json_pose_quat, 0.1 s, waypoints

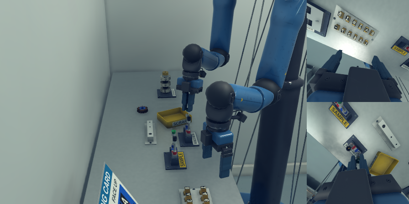R 363 27 140, 13 11 -99, 65 -76 0, 14. L 451 420 149, 0 0 -100, 0 -100 0, 94. Base. Camera 886 1144 735, -29 -86 -42, -94 33 -2
{"right": {"position": [0.363, 0.027, 0.140], "rotation": [0.029, -0.934, -0.347, -0.080], "gripper": 0.014}, "left": {"position": [0.451, 0.420, 0.149], "rotation": [0.000, 1.000, 0.000, 0.000], "gripper": 0.094}, "base": [0.000, 0.000, 0.000]}

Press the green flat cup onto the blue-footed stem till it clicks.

{"right": {"position": [0.363, 0.027, 0.128], "rotation": [0.029, -0.937, -0.340, -0.081], "gripper": 0.000}, "left": {"position": [0.451, 0.420, 0.148]}, "base": [0.000, 0.000, 0.001]}
